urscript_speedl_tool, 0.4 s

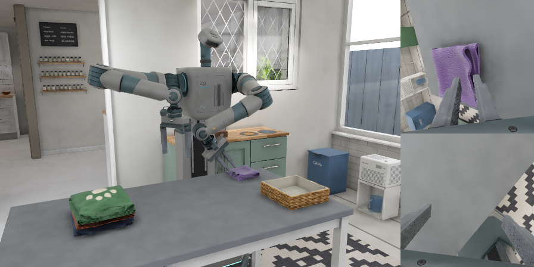R -115 355 1401, 0 100 0, -79 0 61, 128. L 151 468 1524, 59 76 26, -70 65 -30, 22. Base. Camera 517, 0 19 98, 100 1 0

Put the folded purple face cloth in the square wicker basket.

speedl(in_tool([0.000, 0.000, 0.000, 0.00, 0.00, 0.00]), a=5) # right
rq_move(0) # right
speedl(in_tool([0.000, -0.025, -0.057, 0.00, 0.00, 0.00]), a=5) # left
rq_move(211) # left
set_base([0.000, 0.000, 0.000])
